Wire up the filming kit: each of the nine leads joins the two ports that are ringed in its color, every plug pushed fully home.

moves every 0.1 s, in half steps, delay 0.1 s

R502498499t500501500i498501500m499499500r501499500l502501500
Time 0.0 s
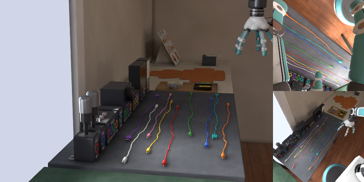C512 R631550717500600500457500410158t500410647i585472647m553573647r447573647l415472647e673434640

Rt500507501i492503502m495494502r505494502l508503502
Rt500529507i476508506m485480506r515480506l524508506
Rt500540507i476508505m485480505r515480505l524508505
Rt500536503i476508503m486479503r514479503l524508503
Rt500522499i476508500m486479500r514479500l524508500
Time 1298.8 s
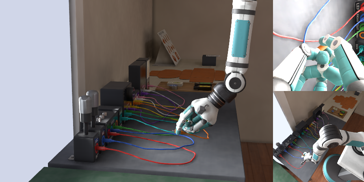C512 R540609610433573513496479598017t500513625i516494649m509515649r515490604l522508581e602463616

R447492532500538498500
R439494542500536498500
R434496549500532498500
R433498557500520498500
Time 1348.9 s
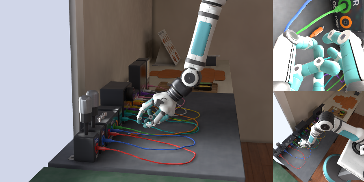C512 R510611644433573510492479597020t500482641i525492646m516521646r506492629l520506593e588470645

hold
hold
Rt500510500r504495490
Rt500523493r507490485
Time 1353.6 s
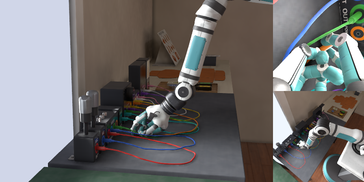C512 R503622642431571511493478597017t500513626i519494646m512516646r514490605l522508581e584483643

R505502503500500502500i490506499m497488499
Rt500515475i489507498m497487498
R504504501t500515474i487508495m496485495
hold
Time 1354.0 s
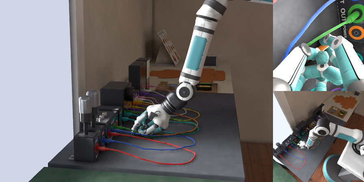C512 R503622642429570511493478597015t500512626i516493649m509515649r514490605l522508581e584483643

hold
Rt500516476i501502498m502499498
Ri506502499m506503499
Ri509502499m509505499
Ri505503498m507501498
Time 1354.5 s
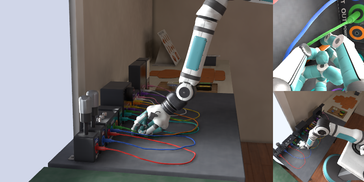C512 R504622642430570511493478597018t500513626i520494648m512517649r514490605l522508581e584483643

Rt500515474i498504496m502495496
Ri492505495m497490495
hold
Rt500515476i493505497m497492497
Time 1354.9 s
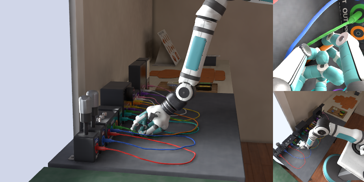C512 R504623642430571511493478597019t500513625i521494646m514517646r514490604l522508581e584483643

Ri495505498m499493498
hold
hold
Rt500515475i507498500m504506500
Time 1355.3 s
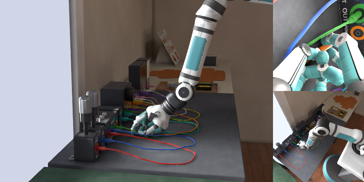C512 R504623642430571511493478597019t500513626i520494647m514517647r514490604l522508581e584483643

Rt500515474i510497499m506509499
hold
Rt500515477i505498500m503504500r498493489
Ri499500501m499499501
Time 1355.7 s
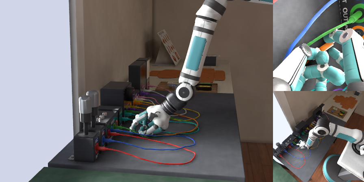C512 R504623642430571511493478597025t500513626i529491646m519525646r514490604l522508581e584483643

Rt500515476i497501501m497497501
hold
Rt500515474
hold
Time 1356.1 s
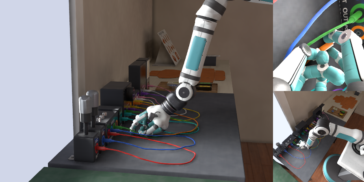C512 R504623642430571511493478597023t500513626i526492647m517522647r514490604l522508581e584483643

Ri499500500
Rt500515476m499500500
hold
Ri490503500m493491500
hold
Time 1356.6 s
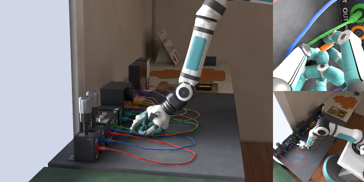C512 R504623642430571511493478597022t500513626i525492647m515522647r514490604l522508580e584483643

Rt500515475
Rt500515474i491503498m495492498
Ri488505497m493489496
Rt500515477i485506495m492486494
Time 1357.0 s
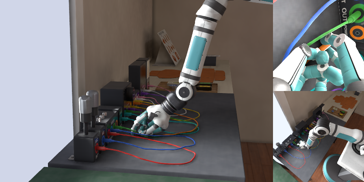C512 R504622642430570511493478597018t500513625i519493648m511517649r514489604l522508580e584483643

Ri483508492m492484491
Ri484509490m494483490
Rt500515475i488509491m497484491
Ri492510493m500485492
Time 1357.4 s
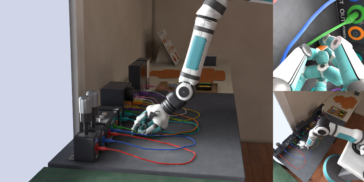C512 R503622642429570511493478597016t500513626i515493649m507514647r514490604l522508580e584483643

Rt500514474i494511494m503485492
Ri495513493m504484492
Rt500515477i494514493m504484493
Rt500521470i492516492m503483493
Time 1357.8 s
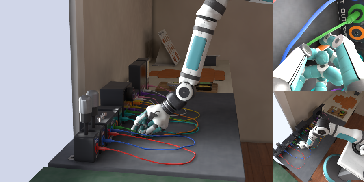C512 R503622642430570511493478597016t500513625i518493648m510514646r515489603l522508580e584483643

R504500501i489517490m502482493
R502496500500504500500
R500492500498508500500
R498486500498510500500i496503500m498498500
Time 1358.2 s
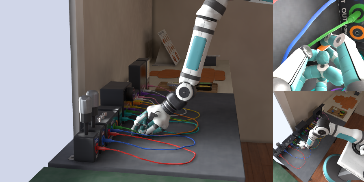C512 R504622642430570512494478597018t500515627i518493647m511514647r515490604l522508580e584483642

R494482503500514500500i494504500m498497500
R494480503500514500500i493506500m498495500
R496486501500510500500i492508498m499492498
Ri493509496m501489496
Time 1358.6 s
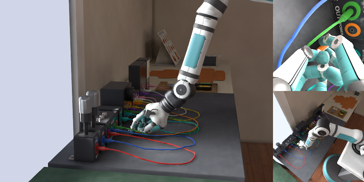C512 R502619642432571518504478598018t500516627i515494649m508516649r515490604l522508580e585481640

Ri496509494m503487494
hold
hold
Ri502502499m503497499
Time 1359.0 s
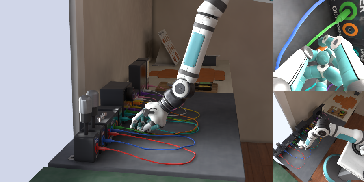C512 R502619642432571519505478597018t500516626i514493647m508515647r515490604l522508580e585481640

R501494504500498498500i502504499m504496499
R493484507499496492500i502506499m505494499
R486472511496494489500i500509499m504492498
R477470508496492489500i497511498m503490497
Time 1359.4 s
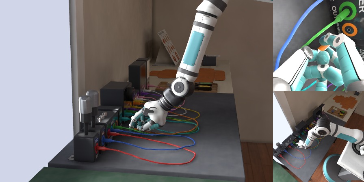C512 R502618643434573518503478598019t500516626i518493647m511515647r515490604l522508580e585479641

R476476504499492492500i493513497m500488496
R486486501499496496500
hold
R502498502
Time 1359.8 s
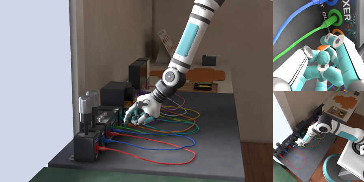C512 R497613644437577514497480598019t500516626i518494649m511515648r515490604l522508580e585476644

hold
R501498504
R495498507499496496500
R491498508497494494500
R488498510497494494500
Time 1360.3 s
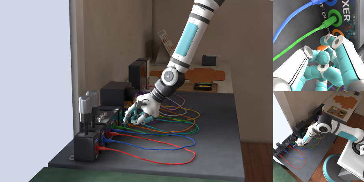C512 R496613644439578512495480598019t500517626i518494649m510516648r515490604l522508580e585476646

R487498508499494494500
R489498506
R491498504
R494498503
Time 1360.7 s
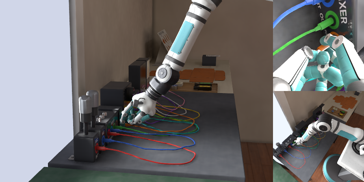C512 R493614645441580510491482598020t500517626i518494649m510516648r515490603l522508580e585477647

R494496503
R493496503
R494498503
Ri498501497m500497498
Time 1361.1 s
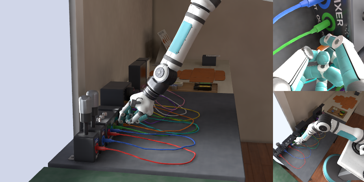C512 R491613646441580510491482598019t500517626i517494649m509515648r515490603l522508580e584478648

Rm501495498
Ri499502497m502493497
R502498502i497505496m504491497
Ri496508496m505490497
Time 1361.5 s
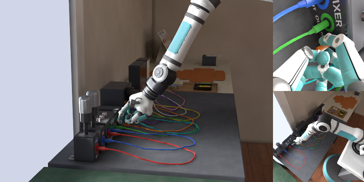C512 R491613646441580510491482598019t500517625i517492647m508515647r515490603l522508579e584478648

R498496502i494511495m505490497
R494496503
R493496503
R493496503
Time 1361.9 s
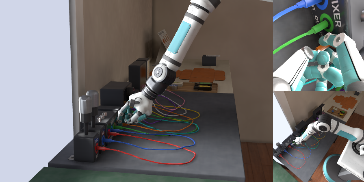C512 R490613646441580510491482598018t500517625i516492646m508513646r515490603l522508579e584479648

Rt500518469i499505502m503500502
Rt500519469i497509501m506500504
Ri497512500m509499504
Ri499514500m511497503
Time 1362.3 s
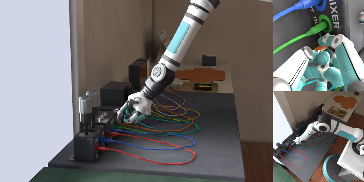C512 R490613646441580510491482598020t500517626i514493647m508516648r515490603l522508579e584479648

Ri502514499m510492500
Ri505513498m509487496
Ri505498499
R496496503i509495500
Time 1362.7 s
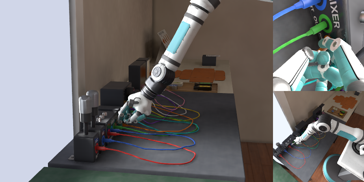C512 R490614646441580510491482598023t500518626i513497647m512519650r516490603l522508579e584479648

Ri509495500
Ri510501500m505491497
Ri505507500m503494498
Ri499513500m502495498
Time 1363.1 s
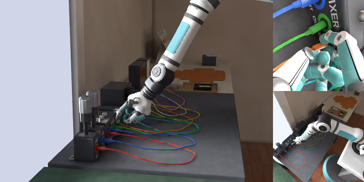C512 R489614646441580510491482598019t500518626i521489647m513511647r516490603l522508579e584479648

hold
hold
hold
Ri492504498m496498500
